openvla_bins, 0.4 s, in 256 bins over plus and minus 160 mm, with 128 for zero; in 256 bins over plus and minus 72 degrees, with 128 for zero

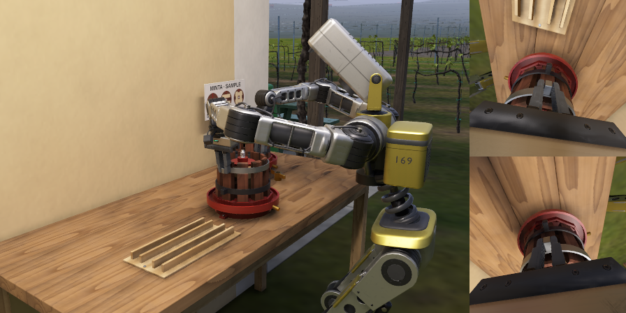R 92 -1 1663, -9 99 12, 80 14 -59, 14. L -34 41 1503, 10 92 37, -80 -15 59, 16. Base. Camera 598, -1 -97 -26

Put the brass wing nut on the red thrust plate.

128 128 128 128 128 128 69 128 127 128 128 128 128 69 128 128 128
